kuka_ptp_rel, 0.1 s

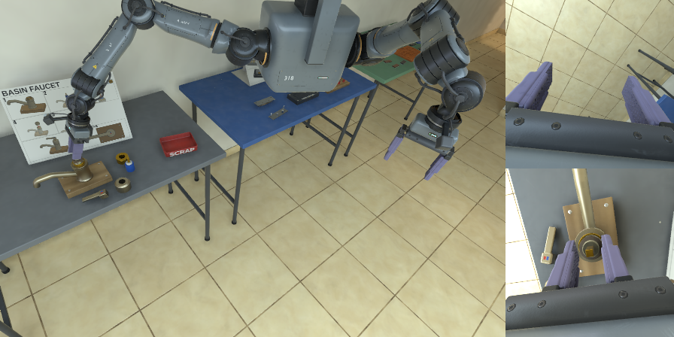R joints 43 114 -99 80 -22 11 -46, 114 -855 156, 16 -32 -93, -89 -46 0, 31. L joints 131 -2 -136 54 -75 63 -84, 601 81 494, 0 -9 -100, -68 -73 6, 94. Torso joints 645. Base. Camera 1046 -469 993, -67 22 -71, 20 97 11

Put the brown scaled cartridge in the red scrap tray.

R: GRIP(3.3)
